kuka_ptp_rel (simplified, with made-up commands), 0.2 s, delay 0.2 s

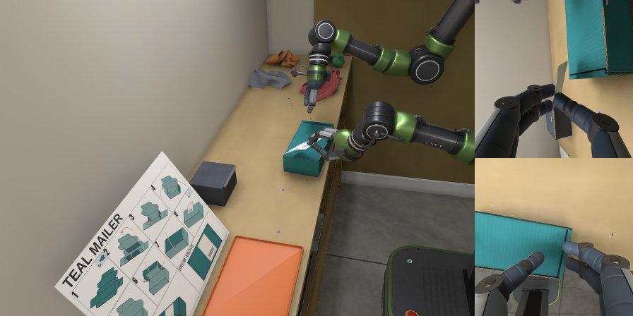R joints -10 17 99 37 -104 99, 575 -82 1012, 17 -4 -98, 17 -98 7, 24, tips 0 -21 145, 12 20 147, -12 20 146. L joints 3 -15 121 15 -79 -30, 525 146 1010, 83 -45 -33, -29 17 -94, 0, tips 0 7 144, 12 -5 146, -12 -7 146. Torso joints 725. Base. Camera 388 1133 1674, 30 -76 -58, -95 -30 -10

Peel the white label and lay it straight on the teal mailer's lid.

R: PTP_REL {A1 0.02, A2 0.04, A3 -0.09, A4 0.01, A5 0.02, A6 -0.03}
R: GRIP(23.5)
L: PTP_REL {A1 -13.13, A2 0.93, A3 -2.62, A4 -13.31, A5 3.05, A6 22.51}
